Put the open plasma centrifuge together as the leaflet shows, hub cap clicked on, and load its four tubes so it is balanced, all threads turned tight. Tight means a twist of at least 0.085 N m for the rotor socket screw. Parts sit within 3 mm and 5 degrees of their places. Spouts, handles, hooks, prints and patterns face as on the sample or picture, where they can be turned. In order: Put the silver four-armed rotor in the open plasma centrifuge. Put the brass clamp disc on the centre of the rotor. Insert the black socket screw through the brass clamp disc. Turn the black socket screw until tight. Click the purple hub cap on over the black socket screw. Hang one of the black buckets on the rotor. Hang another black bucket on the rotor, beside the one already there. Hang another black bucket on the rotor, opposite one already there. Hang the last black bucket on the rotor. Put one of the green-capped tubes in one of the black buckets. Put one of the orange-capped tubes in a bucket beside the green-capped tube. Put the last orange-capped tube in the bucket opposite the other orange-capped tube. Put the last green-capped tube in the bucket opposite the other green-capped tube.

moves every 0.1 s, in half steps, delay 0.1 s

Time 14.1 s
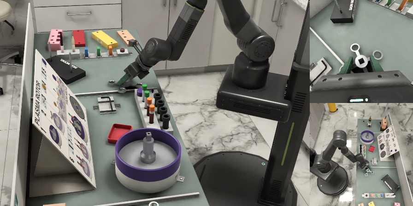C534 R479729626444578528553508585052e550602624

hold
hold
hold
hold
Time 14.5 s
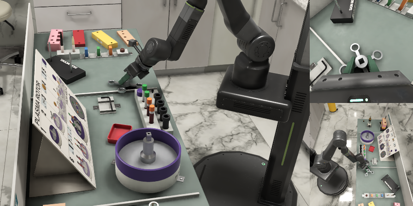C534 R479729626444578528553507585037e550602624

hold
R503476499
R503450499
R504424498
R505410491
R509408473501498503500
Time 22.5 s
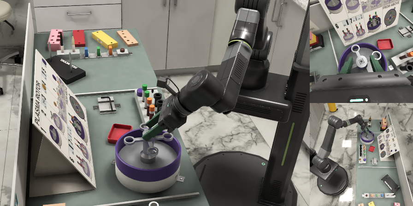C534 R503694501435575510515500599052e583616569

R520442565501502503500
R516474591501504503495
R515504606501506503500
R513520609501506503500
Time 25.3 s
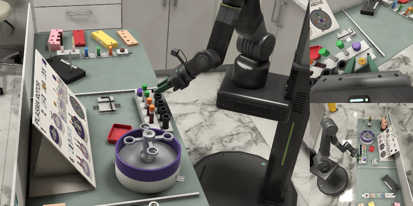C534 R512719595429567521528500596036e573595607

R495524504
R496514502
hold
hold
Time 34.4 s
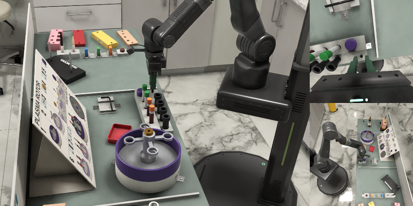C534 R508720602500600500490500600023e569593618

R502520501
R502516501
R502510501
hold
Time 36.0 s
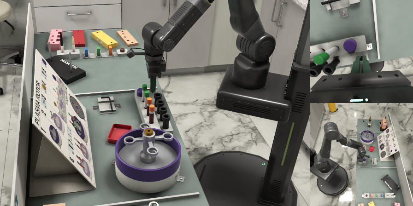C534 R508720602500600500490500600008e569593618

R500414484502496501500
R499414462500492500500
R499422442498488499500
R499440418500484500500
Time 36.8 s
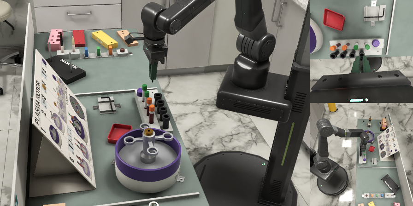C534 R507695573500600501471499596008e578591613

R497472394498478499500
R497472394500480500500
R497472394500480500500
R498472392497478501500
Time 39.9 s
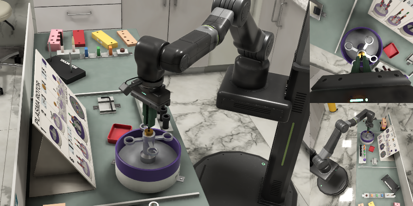C534 R505688500500600500429500570008e566624569

R501508503
R501508503
R501508503
R501508503
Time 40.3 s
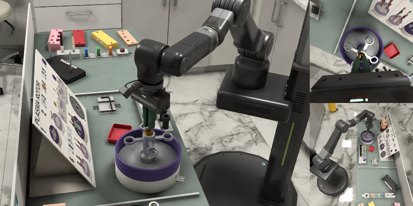C534 R505691500500600500429500570008e566624569

R502508501
R501508503
R501508503
hold
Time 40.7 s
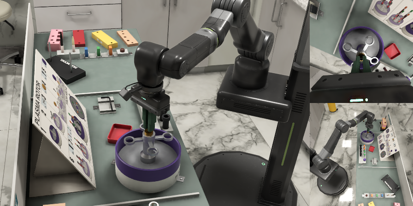C534 R505693500500600500429500570008e566625569

hold
R502502501499548502500
R502502501501598503500
R502502501502620501500
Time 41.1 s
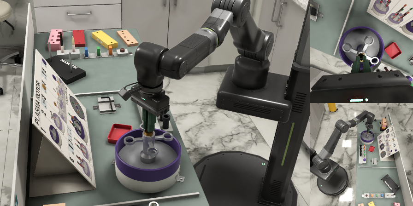C534 R505693500500600500438500578008e566624569

R502502501500624500500
R502502501500624500500
R502500501500624500500
R502500501500624500500
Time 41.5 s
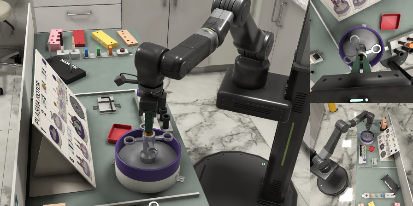C534 R505693500500600500521500598008e566625569

R502500501500624500500
R502500501500624500500
R503500499500622500500
R502500501500622500500
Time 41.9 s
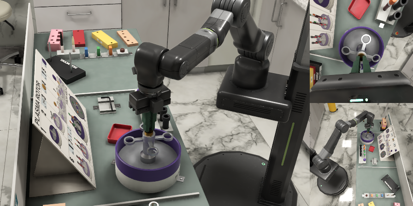C534 R505693500500600501594500533008e566625569

R502500501499622502500
R502500501499624502500
R502500501500622500500
R500500500500622500500
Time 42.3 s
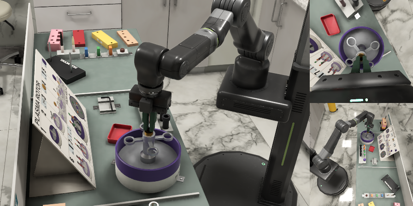C534 R505693500500600500590500457008e566625569

R500500500500622500500
R500500500499622502500
R500500500499622502500
R500500500500622500500
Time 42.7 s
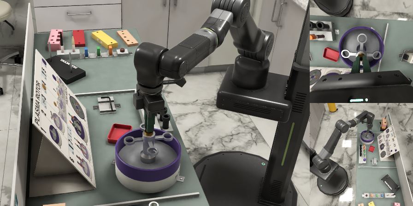C534 R505693500501600500523500403008e566625569

R500500500500622500500
R502498501499624502500
R501498503499624502500
R501498503500622500500
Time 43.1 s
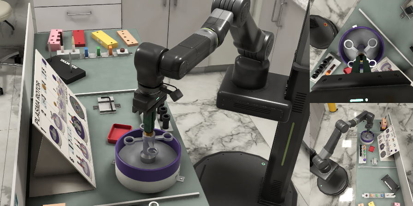C534 R505693500500600500429500429008e566624569

R501498503500622500500
R501498503500622500500
R501498503500614500510
R501498503500572500508
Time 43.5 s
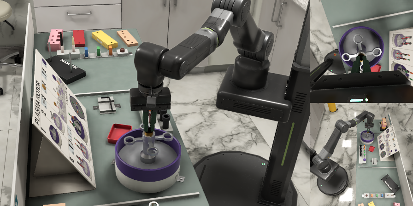C534 R505693500500600500400500499008e566624569

R501498503500528500500
hold
hold
hold
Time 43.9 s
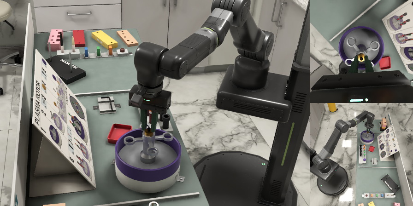C534 R505693500500600500405500532016e566624569

hold
hold
R502498501499450502500
R502498501499400502500
R502498504502380501500
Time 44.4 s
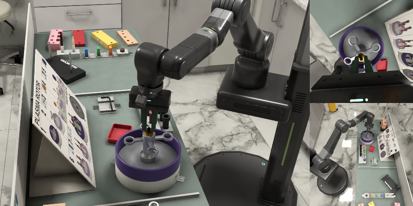C534 R505693500500600499400500508016e566624569

R501500503502378501500
R502500501500378500500
R501498503500378500500
R501498503500378500500
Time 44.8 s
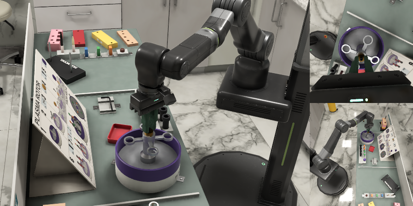C534 R505693500500600500431499427016e567624569

R501498503500378500500
R501498503501378498500
R501498503501378498500
R502500501500376500500
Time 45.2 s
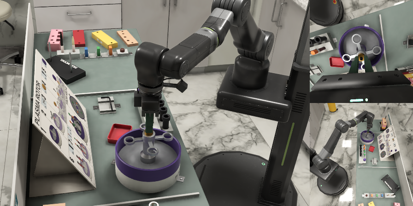C534 R505693500500600500525500403016e566624569

R502498501500376500500
R501498503500378500500
R501498503500378500500
R501498503500378500500
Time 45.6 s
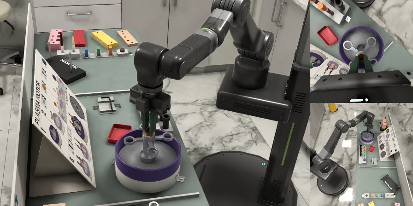C534 R505693500500600500586500449016e566625569

R502498501500378500500
R502500501500378500500
R501498503500378500500
R501498503500378500500
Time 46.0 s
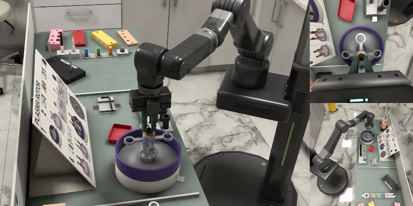C534 R505693500500600501589500546016e566625569

R501498503500378500500
R502498501500378500500
R502498501500378500500
R501498503500378500500
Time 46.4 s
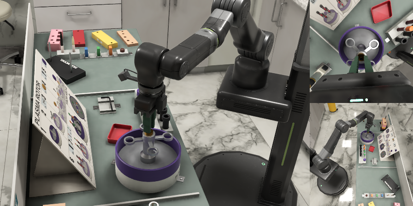C534 R505693500500600501531499595016e566625569

R501500503500378500500
R501498503500378500500
R501498503500386500484
R501498503500426500500
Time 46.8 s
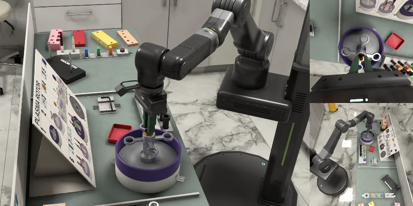C534 R505693500499600501446499584016e567624569

hold
hold
hold
hold
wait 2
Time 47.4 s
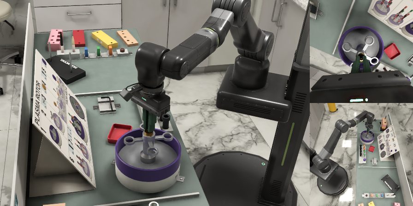C534 R505693500499600500429499570009e567624569

R501498503500550500500
R501498503500598500500
R501498503500620500500
R501498503500622500500
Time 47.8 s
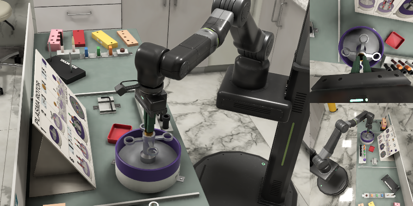C534 R505693500500600501467499594009e566624569

R501498503500622500500
R501498503500622500500
R501498503500622500500
R501498503500622500500
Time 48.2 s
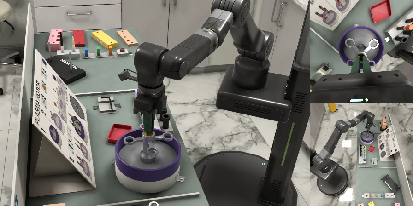C534 R505693500501600501562499578009e566625569

R501498503500622500500
R501498503500622500500
R501498503502622501500
R501498503502622501500
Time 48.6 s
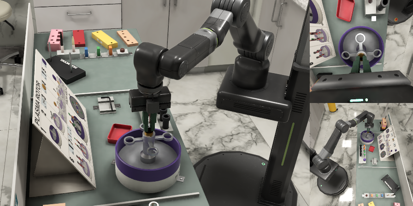C534 R505693500501600500600499500009e566625569

R501498503500622500500
R501498503499622502500
R501498503500622500500
R501498503500622500500
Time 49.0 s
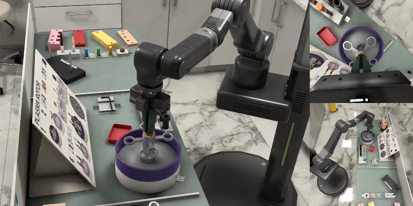C534 R505693500501600499563499422009e566624569

R501498503502624501500
R502498501500624500500
R502498501500622500500
R501498503500622500500
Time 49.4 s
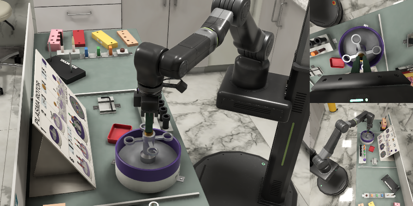C534 R505693500500600499489499401009e566624569

R501498503500622500500
R501498503500622500500
R501498503500622500500
R502498501500622500500
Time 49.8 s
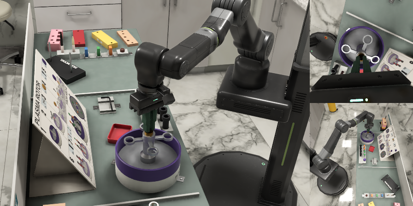C534 R505693500500600499416500446009e566624570

R502498501500622500500
R502498501500614500510
R501498503500572500507
R501498503500528500500
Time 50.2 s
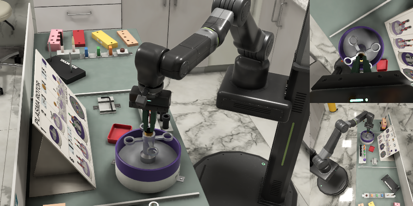C534 R505693500499600500404500526009e567624569

hold
hold
hold
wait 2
R502500501500450500500
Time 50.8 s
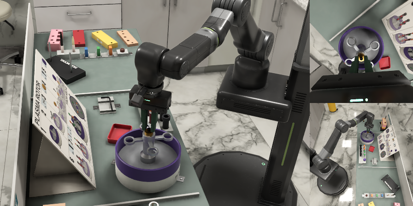C534 R505693500500600500405500531016e567624569

R502500501500400500500
R502498501500380500500
R501498503500378500500
R501498503500378500500
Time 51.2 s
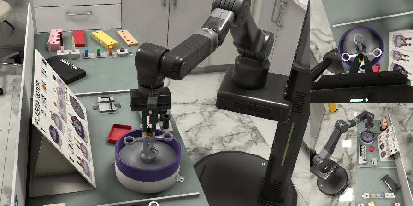C534 R505693500500600500407500464016e567624569

R501498503500378500500
R502498501500378500500
R502498501500378500500
R501500503500376500500
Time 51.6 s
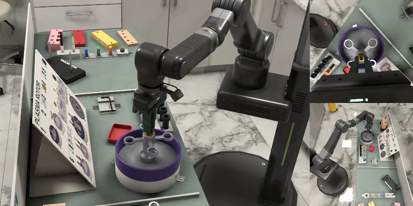C534 R505693500500600500459499409016e566624569

R501498503500376500500
R501498503500378500500
R502498501500378500500
R501500503500378500500
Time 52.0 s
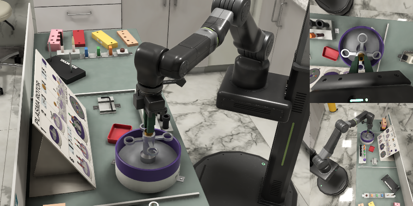C534 R505693500500600499556499417016e566624569

R501498503500378500500
R501498503500378500500
R502498501500378500500
R502500501500378500500
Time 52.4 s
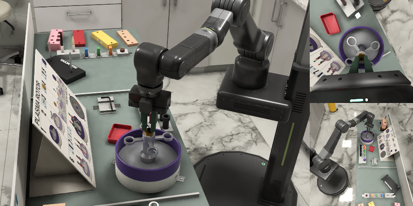C534 R505693500501600500600499491016e566625569

R502498501500378500500
R501498503500378500500
R501498503499378502500
R501500503499378502500
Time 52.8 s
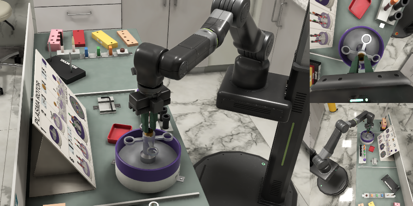C534 R505693500501600500577499564016e566625569

R502498501500378500500
R501498503500378500500
R501498503500376500500
R501498503500376500500
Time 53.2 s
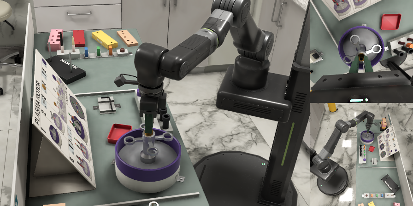C534 R505693500500600500487500599016e566624569

R502498501500386500485
R502500501500428500500
R501498503
R501498503500496500500
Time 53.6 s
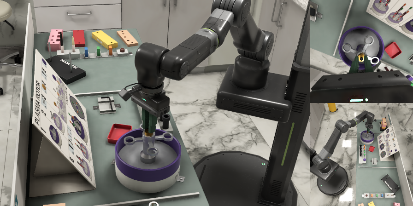C534 R505693500500600500429499570012e566624569

hold
hold
hold
hold
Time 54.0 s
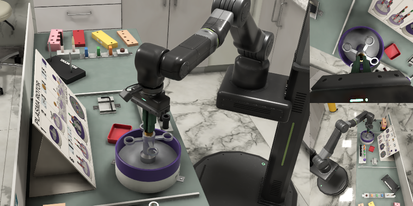C534 R505693500500600501428499570008e566624569

R501498503500550500500
R501498503500600500500
R501498503500620500500
R502498501500622500500
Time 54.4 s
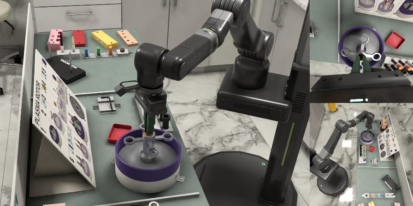C534 R505693500500600501467499594008e566625569

R502498501499622502500
R502498501499622502500
R502498501500622500500
R502498501500622500500
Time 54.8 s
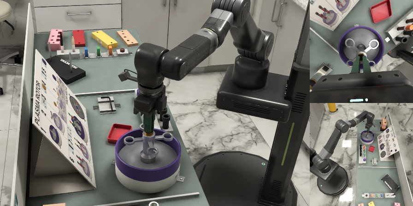C534 R505693500500600501553499585008e566625569

R502498501500622500500
R502498501500622500500
R501498503499622502500
R501498503499622502500
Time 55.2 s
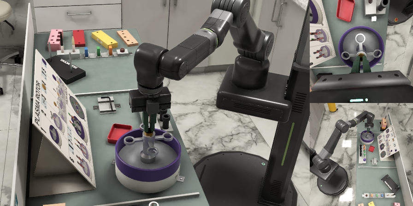C534 R505693500500600500600500500008e566625569

R501498503500624500500
R502498501500624500500
R502498501500622500500
R502498501500622500500
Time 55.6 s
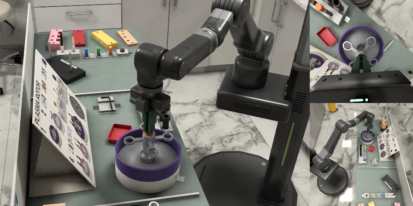C534 R505693500500600500571500429008e566624569

R501498503500622500500
R501498503500622500500
R501498503500622500500
R501498503500622500500
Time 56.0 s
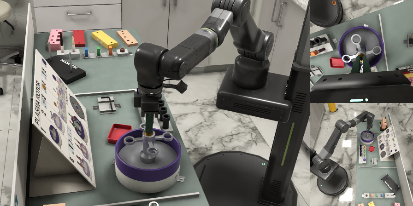C534 R505693500500600500489500401008e566624569

R501498503500622500500
R501498503500622500500
R501498503500622500500
R501498503502624501500
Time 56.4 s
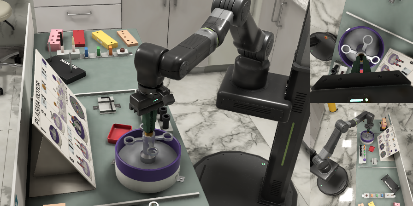C534 R505694500500600499416500446008e566624569

R501498503502624501500
R501498503500614500510
R501498503500572500508
R501498503500528500500
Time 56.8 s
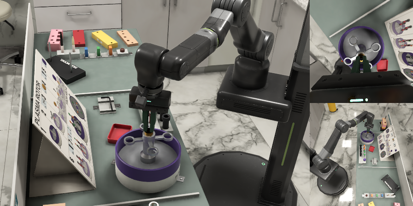C534 R505693500500600500405500530018e566624569

hold
hold
hold
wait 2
R502498501500450500500
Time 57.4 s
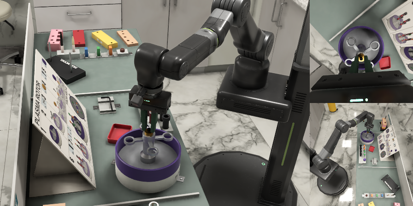C534 R505693500500600500405500532016e566624569

R502498501500400500500
R502498501500378500500
R501498503500378500500
R501498503498378499500
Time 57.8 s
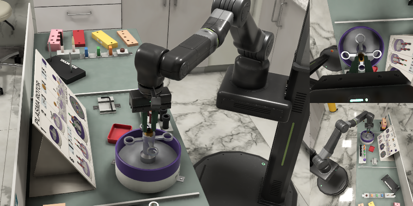C534 R505693500500600500407500464016e566624569

R501498503498378499500
R501500503500378500500
R502500501500378500500
R502498501500378500500
